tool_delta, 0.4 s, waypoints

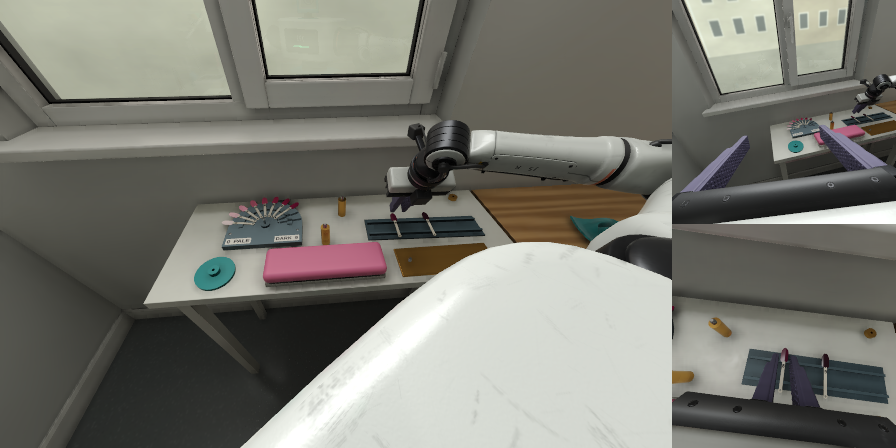R 168 391 459, -2 88 47, 100 0 5, 20. L -347 101 -34, 5 32 94, 100 -2 -4, 128. Base. Head -40 45. Camera 468, 0 71 71, 100 0 0

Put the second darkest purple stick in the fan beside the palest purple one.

R478502542 L500500500 B500500500 E501500
